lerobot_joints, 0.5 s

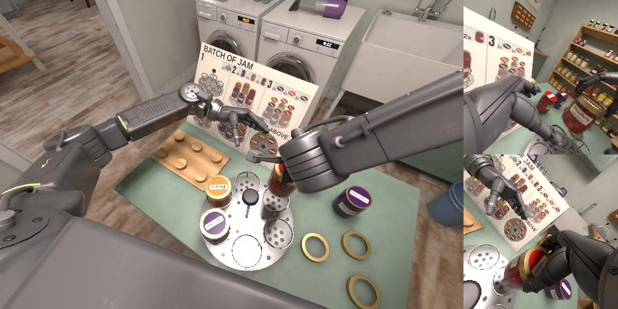R joints 132 11 -127 137 67 -65 134, 385 -29 213, 0 0 -100, 100 -10 0, 65, tips 12 -2 105, 17 76 106, 3 77 106, -10 74 103, -23 74 92. L joints 49 45 -59 86 135 -59 -6, 477 76 182, -61 -71 -35, -75 66 -1, 81, tips 12 11 103, 18 -85 105, 3 -89 106, -11 -91 102, -23 -88 86. Torso joints 792. Base. Camera 123 24 601, 54 17 -82, 30 -95 0
{"right_j1.pos": 131.6, "right_j2.pos": 10.8, "right_j3.pos": -126.7, "right_j4.pos": 136.5, "right_j5.pos": 67.5, "right_j6.pos": -65.3, "right_j7.pos": 133.9, "right_grip.pos": 81, "right_thumb_x.pos": 12.0, "right_thumb_y.pos": -1.7, "right_thumb_z.pos": 105.0, "right_index_x.pos": 17.3, "right_index_y.pos": 75.7, "right_index_z.pos": 105.8, "right_middle_x.pos": 3.1, "right_middle_y.pos": 76.9, "right_middle_z.pos": 106.3, "right_ring_x.pos": -9.9, "right_ring_y.pos": 73.7, "right_ring_z.pos": 102.6, "right_little_x.pos": -23.4, "right_little_y.pos": 74.2, "right_little_z.pos": 91.6, "left_j1.pos": 48.7, "left_j2.pos": 44.8, "left_j3.pos": -58.8, "left_j4.pos": 86.5, "left_j5.pos": 134.9, "left_j6.pos": -58.5, "left_j7.pos": -5.7, "left_grip.pos": 100, "left_thumb_x.pos": 12.4, "left_thumb_y.pos": 10.7, "left_thumb_z.pos": 103.2, "left_index_x.pos": 17.5, "left_index_y.pos": -85.3, "left_index_z.pos": 105.4, "left_middle_x.pos": 3.2, "left_middle_y.pos": -89.0, "left_middle_z.pos": 105.7, "left_ring_x.pos": -10.7, "left_ring_y.pos": -90.5, "left_ring_z.pos": 101.8, "left_little_x.pos": -23.4, "left_little_y.pos": -87.9, "left_little_z.pos": 85.7, "t1.pos": 791.9, "forward.pos": 0.0, "left.pos": 0.0, "turn_left.pos": 0.0}

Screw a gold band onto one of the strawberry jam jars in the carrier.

{"right_j1.pos": 131.6, "right_j2.pos": 31.2, "right_j3.pos": -134.5, "right_j4.pos": 144.2, "right_j5.pos": 47.2, "right_j6.pos": -36.6, "right_j7.pos": 87.2, "right_grip.pos": 62, "right_thumb_x.pos": 9.6, "right_thumb_y.pos": 40.4, "right_thumb_z.pos": 100.1, "right_index_x.pos": 15.9, "right_index_y.pos": 52.0, "right_index_z.pos": 103.6, "right_middle_x.pos": 4.7, "right_middle_y.pos": 60.7, "right_middle_z.pos": 103.3, "right_ring_x.pos": -9.5, "right_ring_y.pos": 64.9, "right_ring_z.pos": 101.8, "right_little_x.pos": -23.3, "right_little_y.pos": 74.6, "right_little_z.pos": 91.4, "left_j1.pos": 49.7, "left_j2.pos": 45.6, "left_j3.pos": -58.1, "left_j4.pos": 85.4, "left_j5.pos": 135.8, "left_j6.pos": -60.6, "left_j7.pos": -5.6, "left_grip.pos": 100, "left_thumb_x.pos": 12.5, "left_thumb_y.pos": 10.6, "left_thumb_z.pos": 103.2, "left_index_x.pos": 17.7, "left_index_y.pos": -88.8, "left_index_z.pos": 104.0, "left_middle_x.pos": 3.2, "left_middle_y.pos": -89.2, "left_middle_z.pos": 105.7, "left_ring_x.pos": -10.6, "left_ring_y.pos": -90.5, "left_ring_z.pos": 101.8, "left_little_x.pos": -24.1, "left_little_y.pos": -88.2, "left_little_z.pos": 85.8, "t1.pos": 791.5, "forward.pos": 0.0, "left.pos": 0.1, "turn_left.pos": 0.0}
